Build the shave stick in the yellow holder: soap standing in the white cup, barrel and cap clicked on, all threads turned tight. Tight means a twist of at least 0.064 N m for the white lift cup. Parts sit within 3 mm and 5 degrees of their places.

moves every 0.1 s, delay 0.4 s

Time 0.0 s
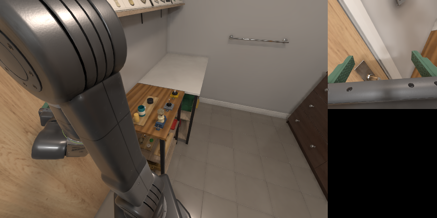C541 R398586353467507594588538528110e472511282

hold
B500496500
B500487500
B500475500
R503499501 B500463500
B500453501
B500445501
B500440500
B500438500
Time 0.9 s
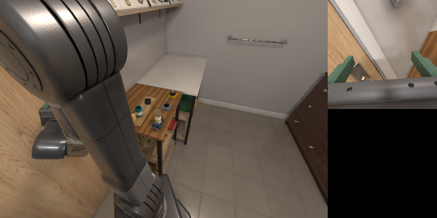C541 R398586353467507594588537528110e471511282

B500438501
B500442501
B500448500
B500455500
B500465501
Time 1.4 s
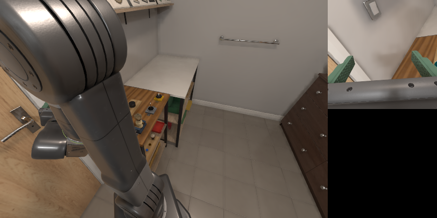C541 R398586353467507594588538528110e469511281

B500477501
B500490500
hold
hold
hold
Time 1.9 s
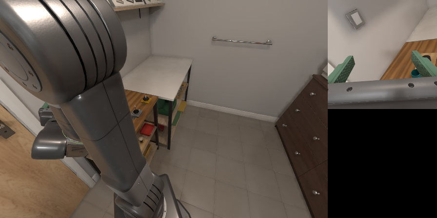C541 R398586353466507594588538529110e470511282

hold
R501504506496501500460
R501510512492503500460
R502515519488505500460
R502519523485506501500
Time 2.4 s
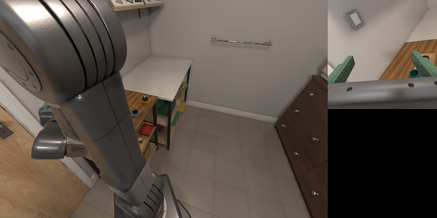C541 R398586353467507594588537528110e472511282

R502521524484507501475
R502521524483507500500
R502521524483506500500
R502520524483506501500
R502520524483507501500
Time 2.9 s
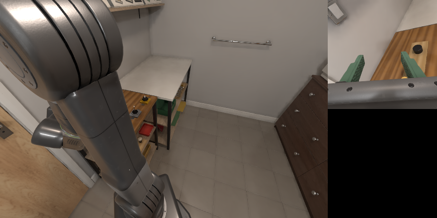C541 R398594362474526593590543513064e470511284

R502520523483507500500
R502520522483507500500
R502519522484507501500
R502519521484506501500
R502518521485506500500
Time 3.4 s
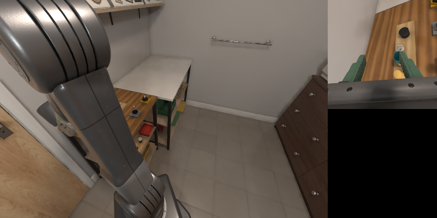C541 R399605376485555582589543487064e464512289

R502518521485507500500
R502519520484507500500
R502519520483507500500
R502518521483507501500
R501518521483507501500
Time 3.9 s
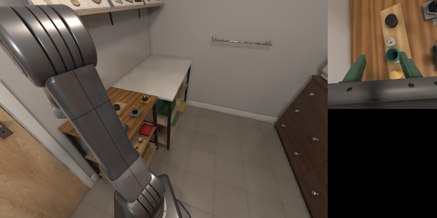C541 R400616388493577563586537464064e455516298

R501518520483506500500
R501518520483506500500
R501518520483507501500
R501518520484507501500
R502517517485506501500
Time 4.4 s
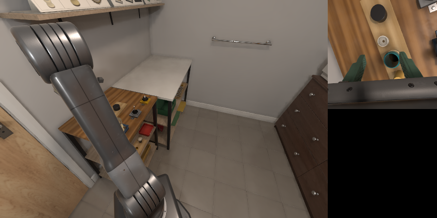C541 R400627400499594535580522444064e445523312

R502514510488504500500
R501511503492503500500
R500506500
hold
R501500499
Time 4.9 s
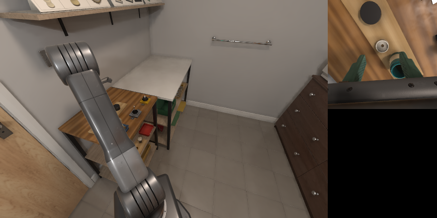C541 R400638410500600503572502430064e437538334

hold
hold
hold
hold
R501498499
hold
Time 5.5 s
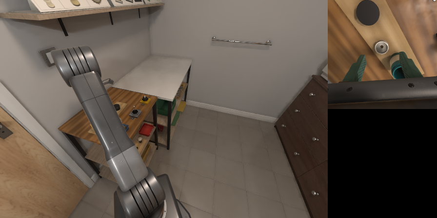C541 R400640410500600500571500429064e437539336

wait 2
R500508499499500500496
R499517498
R498526498
R497530498
R498529498
R499525498
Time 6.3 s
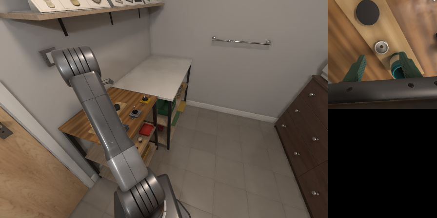C541 R400641410500600500571500429064e436540336

R500521499
R500515499
R501508499
hold
hold
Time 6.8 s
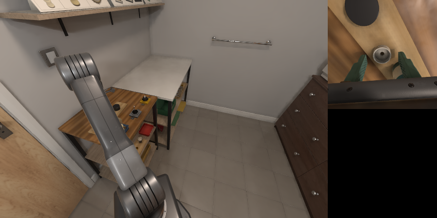C541 R399656410500600499571499429060e432546340

hold
R501499500501500500472
hold
hold
hold
hold
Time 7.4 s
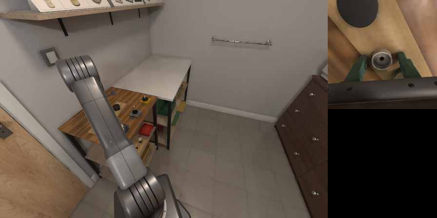C541 R399661410500600499571499429060e431548342

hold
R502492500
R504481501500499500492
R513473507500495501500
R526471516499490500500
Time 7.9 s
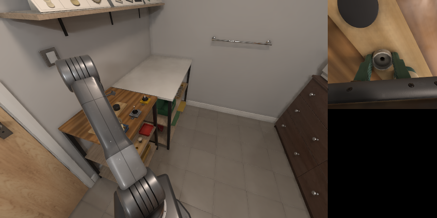C541 R399661410500600500571500429037e431548342

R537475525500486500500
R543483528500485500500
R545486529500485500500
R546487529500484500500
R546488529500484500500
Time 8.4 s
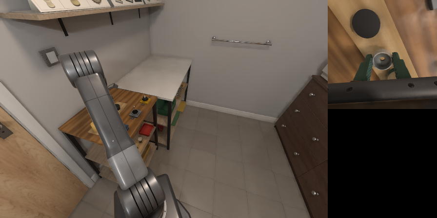C541 R406649415500600500578500437037e436544341

R545488529500485500500
R545488529500485499500
R545487529501485499500
R545487529501485500500
R544488528500485500500
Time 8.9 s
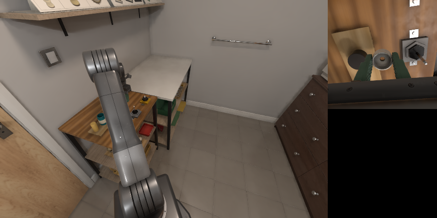C541 R431642431500600499593500464037e449544349

R537493524500487500500
R525502515500490500500
R513505507501494500500
R504503502
hold
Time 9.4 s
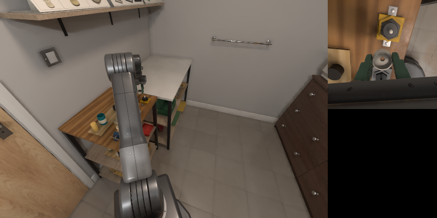C541 R456636448500600500600500492037e460550358

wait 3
R499499499
hold
R499499499
hold
hold
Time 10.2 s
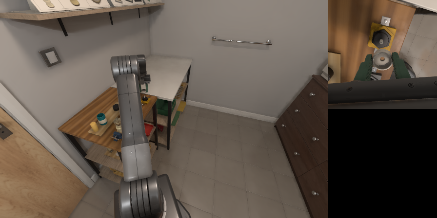C541 R461638451500600500600500499037e463553361

hold
R500507503
R500515507
R500521508
R500521506
R500517503
R500511500
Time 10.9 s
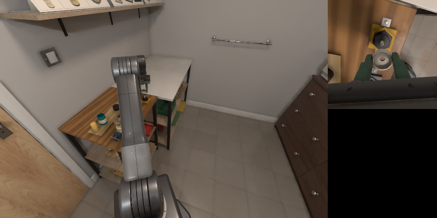C541 R460640452500600500600500499037e463554362

R500507499
R500505499
R500502499
hold
hold
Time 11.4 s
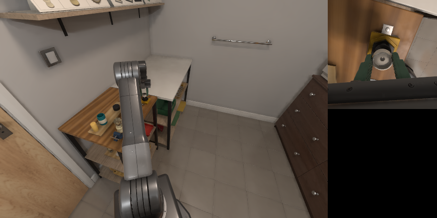C541 R460649455500600500600500499037e462561366

R500501499500523500500
R500501499500546500500
R500501499500554500500
R500501499500555500500
R500501499500555500500
R499501499500554500500
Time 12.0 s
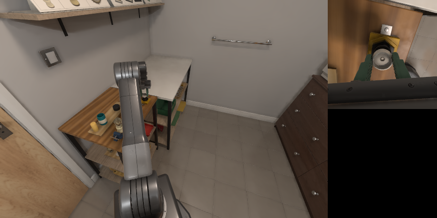C541 R460650455500600500599500485037e462561367

R499501499500554500500
R499501499500555500500
R500501499501555501500
R500501499501555500500
R500501499500555500500
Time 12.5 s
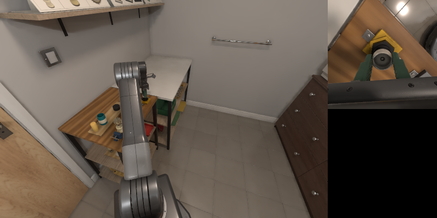C541 R460650455500600500538500407037e462562367

R499501499500555500500
R499501499501555500500
R499501499501555500500
R500501499500555500500
R500501499500555500500
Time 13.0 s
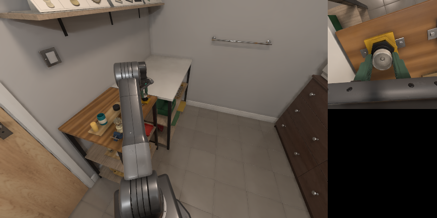C541 R460650455500600500439500421037e462562367

R500501499501555500500
R500501499501555500500
R500501499500555500500
R500501499500555500500
R500501499500555500500
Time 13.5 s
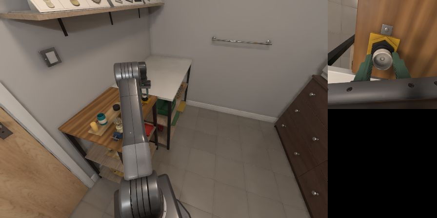C541 R460651455500600500401500514037e462562367

R500501499500555500500
R500501499500555500500
R500501499500555499500
R500501499500555499500
R501501498500555500500
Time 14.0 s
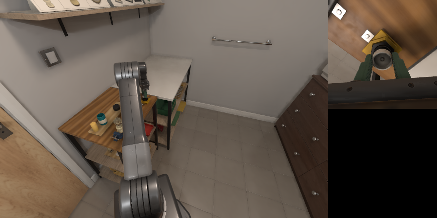C541 R460651455500600500462500593037e462562367

R501501498500554500500
R500501498500551500500
R500501499500532500500
R500501499500511500500
hold
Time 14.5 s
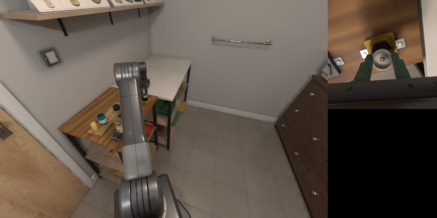C541 R460651455500600500562500579037e462562367

hold
R500499499
hold
hold
hold
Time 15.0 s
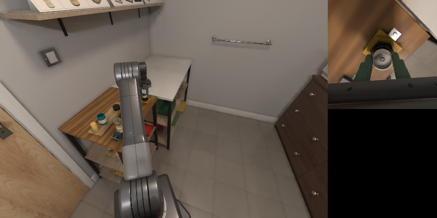C541 R460651455500600500591500541037e462561367

R500499499500500500511
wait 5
R500500499500491500500
R500500499500470500500
R500500498500453500500
R499500498500447500500
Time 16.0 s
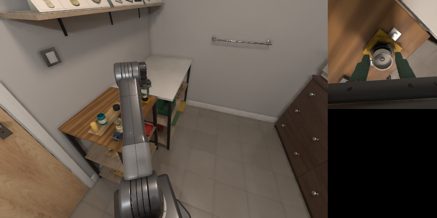C541 R460651455500600500591500541048e462561367

R499499499500446500500
R500499500500446500500
R500499499500446500500
R500499499500446500500
R500498499500445500500
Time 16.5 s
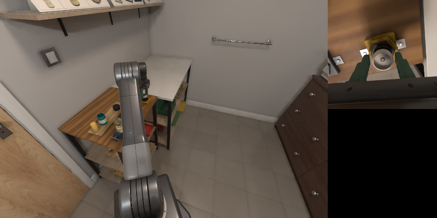C541 R460651455500600500532500595048e462561367

R500499499500445500500
R500499499500446500500
R500499499500446500500
R500499499500446500500
R500499499500446500500
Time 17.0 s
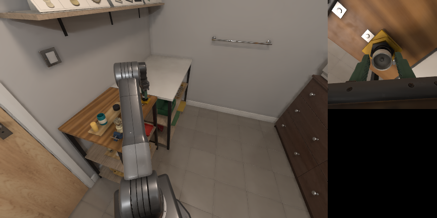C541 R460651455500600500442500581048e462562367

R500499499500446500500
R500499499500446500500
R500499499500446500500
R500499499500446500500
R500499499500446500500
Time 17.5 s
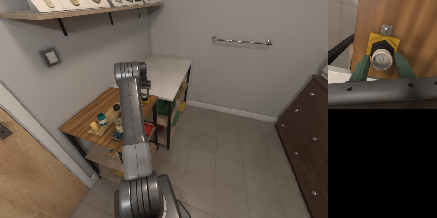C541 R460651455500600500400500491048e462561367

R500499499500446500500
R500499499500445500500
R500499498501445500500
R500499498501446500500
R500498499500446500500
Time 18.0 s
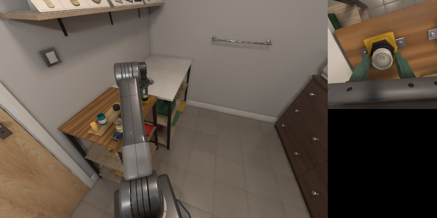C541 R460651455500600500468499405048e462562367

R500499500500446500500
R500499499500446500500
R500499499500446500500
R500499499500446500500
R500499499500454500500
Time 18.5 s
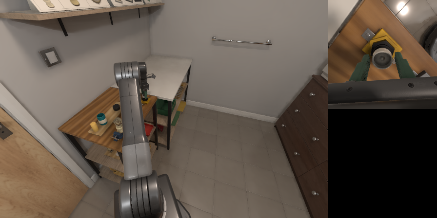C541 R460651455500600500558500418048e462561367

R500499499501476500500
R500499499501493500500
R500499499500499500500
R500499499500501500484
hold
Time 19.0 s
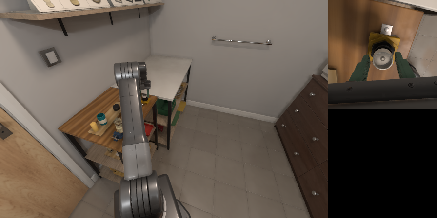C541 R460651455500600500600500497048e462562367

hold
hold
hold
hold
R500499499500508500500
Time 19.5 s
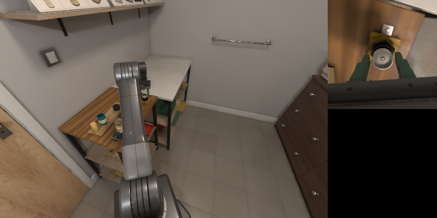C541 R460651455500600500600500499048e462561367

R500499499500530500492
R500499499500548500500
R500500499500553500500
R500500499500554500500
R500499499500554500500
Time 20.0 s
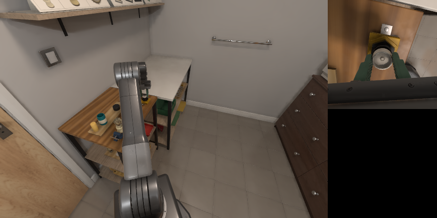C541 R460651455500600500599500487037e462561367

R500499499500554500500
R500499499500554500500
R500499499500555500500
R500499499500555499500
R500500499500554500500
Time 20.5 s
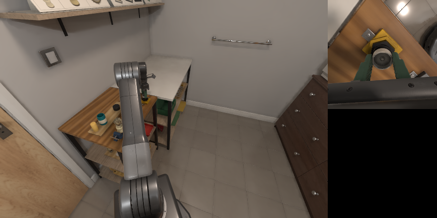C541 R460651455500600500541500409037e462562367

R500500498500554500500
R500499498500554500500
R500499498500554500500
R500499498500554500500
R500499499499554500500
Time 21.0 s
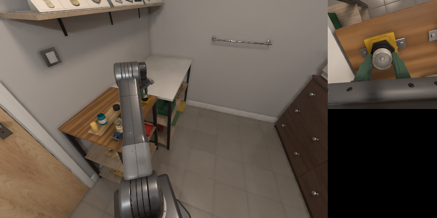C541 R460651455500600500441500419037e462561367

R500499499499555501500
R500500498500555500500
R499499498500554500500
R499499499500554500500
R499499499500554500500
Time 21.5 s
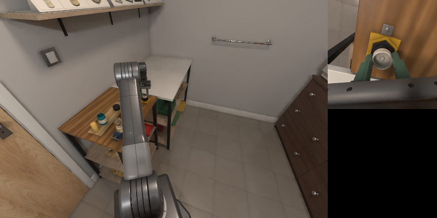C541 R460651455500600500401500510037e462562367

R499500499501554500500
R500500499501554500500
R500499499500555501500
R500499499500555501500
R499499499501554500500
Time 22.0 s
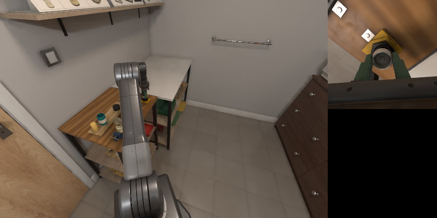C541 R460652455501600500459500591037e462562367

R499499499501554500500
R500499499500554500500
R500499499500546500511
R500500499500524500500
hold
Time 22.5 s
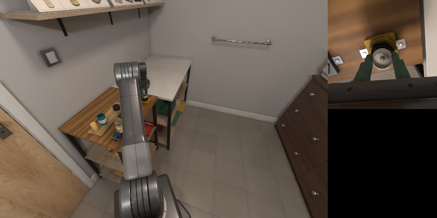C541 R460652455500600500559500581037e462562367

R500499499501501500500
hold
hold
hold
hold
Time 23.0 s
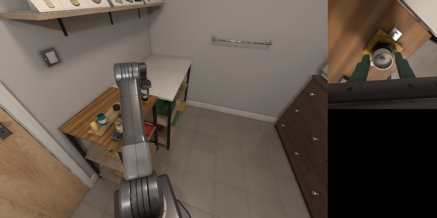C541 R460652455500600500592500540048e462562367

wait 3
R501499499500477500500
R501499499500453500500
R500499499500446500500
R500499499500446500500
R500499499500446500500
R500499499500446500500
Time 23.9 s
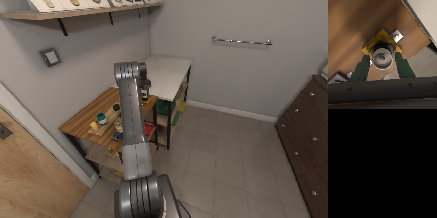C541 R460652455500600500572500569048e462561367

R500499499500445500500
R500499499500445500500
R500499499500446500500
R500499499500446500500
R500500499500446499500
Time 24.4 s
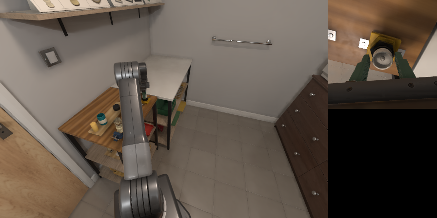C541 R460652455500600500487500599048e462561367

R500500499500446499500
R499499499500446500500
R500498499500446500500
R500499499500446500500
R500499499500445500500
